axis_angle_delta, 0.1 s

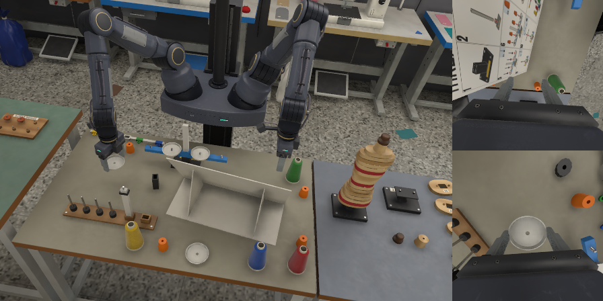R 443 -333 86, 0 -1 -100, -94 34 -1, 79. L 458 295 237, 0 0 -100, -100 0 0, 60. Base. Camera 1323 175 1099, -71 -6 -70, -14 99 6

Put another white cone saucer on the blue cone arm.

right position: -3.7 3.3 1.1; rotation: 0.08 0.06 0.99 5.2; gripper: 6.9
left position: 0.0 0.0 0.0
base: 0.0 0.0 0.0
